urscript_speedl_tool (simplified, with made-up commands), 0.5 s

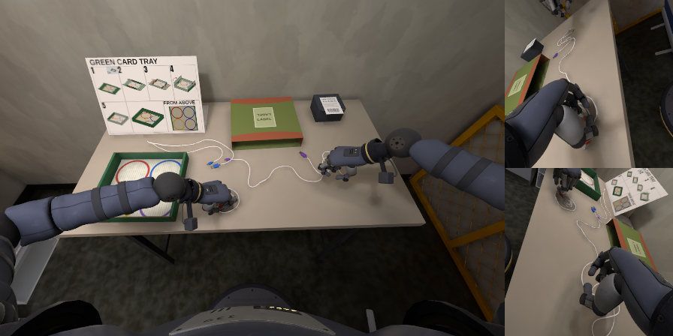R 259 565 368, 0 100 0, -92 0 40, 6, tips 17 32 106, 18 62 108, 6 44 75, -10 40 66, -21 39 59. L -99 628 285, 0 100 0, -90 0 -43, 6, tips 18 -32 106, 18 -62 108, 6 -44 74, -10 -40 66, -21 -39 60. Base. Head 0 54. Camera 1462, 0 81 58, 100 0 0

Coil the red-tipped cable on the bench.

right: speedl(in_tool([0.000, 0.000, 0.000, 0.00, 0.00, 0.00]), a=5)
right: rq_move(238)
right: set_thumb([0.000, 0.000, 0.000])
right: set_index([0.000, 0.000, 0.000])
right: set_middle([0.000, 0.000, 0.000])
right: set_ring([0.000, 0.000, 0.000])
right: set_little([0.000, 0.000, 0.000])
left: speedl(in_tool([0.009, 0.000, 0.008, 0.00, -0.01, -1.63]), a=5)
left: rq_move(238)
left: set_thumb([0.000, 0.000, 0.000])
left: set_index([0.000, 0.000, 0.000])
left: set_middle([0.000, 0.000, 0.000])
left: set_ring([0.000, 0.000, 0.000])
left: set_little([0.000, 0.000, 0.000])
set_base([0.000, 0.000, 0.000])
set_head([0.00, 0.00])
